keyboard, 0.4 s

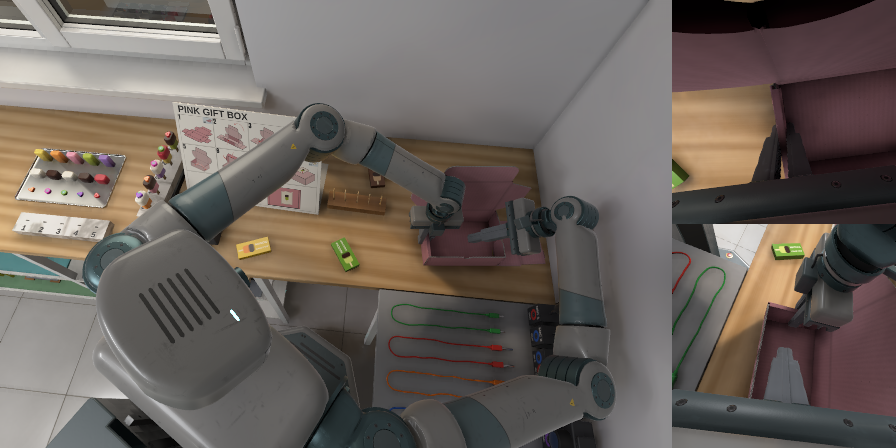R 369 933 399, -52 84 16, -1 -19 98, 0. L 258 1026 437, -1 100 -1, 100 1 0, 9. Base. Camera 1056, 0 90 43, 100 0 0

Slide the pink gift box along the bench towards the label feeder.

R> a9 r1 w6 k9 e17 l5 L> a28 s2 x8
